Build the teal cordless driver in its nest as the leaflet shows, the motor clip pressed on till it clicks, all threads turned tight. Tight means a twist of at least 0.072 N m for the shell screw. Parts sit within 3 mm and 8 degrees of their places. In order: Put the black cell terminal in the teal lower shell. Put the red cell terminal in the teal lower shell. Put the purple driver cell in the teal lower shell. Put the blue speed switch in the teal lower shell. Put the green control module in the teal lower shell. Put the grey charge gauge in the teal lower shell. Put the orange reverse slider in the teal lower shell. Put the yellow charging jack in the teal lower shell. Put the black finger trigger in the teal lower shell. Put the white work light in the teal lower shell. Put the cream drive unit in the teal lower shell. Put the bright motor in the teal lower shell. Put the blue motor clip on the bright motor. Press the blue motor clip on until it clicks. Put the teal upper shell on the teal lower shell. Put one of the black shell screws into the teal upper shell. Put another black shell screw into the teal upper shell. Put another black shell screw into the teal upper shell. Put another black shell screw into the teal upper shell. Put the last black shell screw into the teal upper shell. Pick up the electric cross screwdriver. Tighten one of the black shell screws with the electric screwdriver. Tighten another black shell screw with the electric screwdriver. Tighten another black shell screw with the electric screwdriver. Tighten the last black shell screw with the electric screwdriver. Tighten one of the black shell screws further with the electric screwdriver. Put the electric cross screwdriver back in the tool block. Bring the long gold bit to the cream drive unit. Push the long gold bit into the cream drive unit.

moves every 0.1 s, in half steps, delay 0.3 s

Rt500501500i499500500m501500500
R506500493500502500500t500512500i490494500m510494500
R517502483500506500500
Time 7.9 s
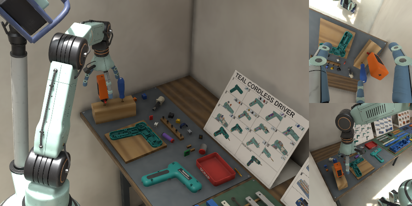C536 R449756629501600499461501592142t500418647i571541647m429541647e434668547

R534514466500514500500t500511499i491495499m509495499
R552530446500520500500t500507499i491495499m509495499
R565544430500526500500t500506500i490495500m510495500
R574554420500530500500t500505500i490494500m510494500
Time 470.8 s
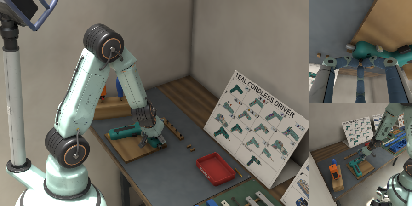C536 R505802601524587544445475580009t500488633i511506632m489506633e460666557

Ri501501500
R502502499
hold
R500502500i501500501
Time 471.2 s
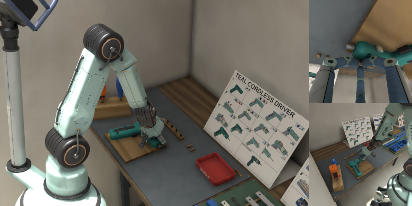C536 R505802601524587544445475580009t500488633i511506632m489506633e460666557

hold
hold
hold
Rt500505500i497497501m504497500
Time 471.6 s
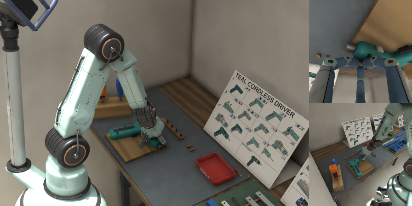C536 R505802601524587544445475580009t500488632i510507632m489506633e460667557

hold
Rt500505500i497497501m504497500
Rm505498500
Rt500501499i498498498m502499498
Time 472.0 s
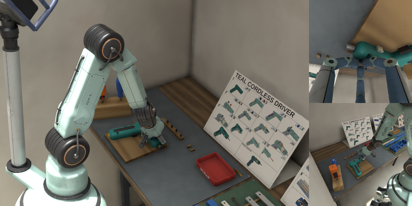C536 R505802601524587544445475580005t500490632i509506632m491505633e460667557

Rt500502498m502499497
Rm502499497
R500500500
Rt500501499
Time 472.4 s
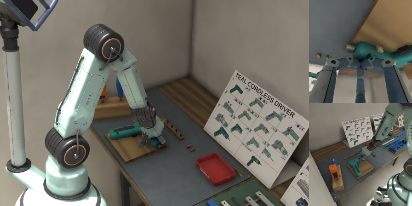C536 R505802601524587544445475580001t500492633i507505633m493504633e460667557

hold
hold
R500498500
R500496500
R500492500
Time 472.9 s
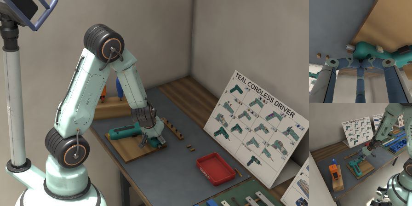C536 R505802601524587544445475580001t500492632i507505632m493504632e460667557

R500490500
R500490500
R500488500
R500486500
